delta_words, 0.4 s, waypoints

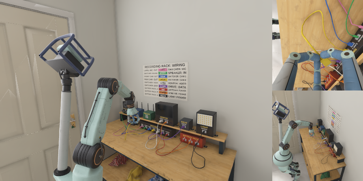R -38 463 1133, 13 99 4, 83 -13 54, 5, tips 0 -2 131, 14 8 133, -11 5 131. Base. Camera 628, -1 15 99, 100 5 0

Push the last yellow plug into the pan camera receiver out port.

R right 55 down 15 away 106 tipaway 5 ccw 31 close 5t500501499i495498497m503500498
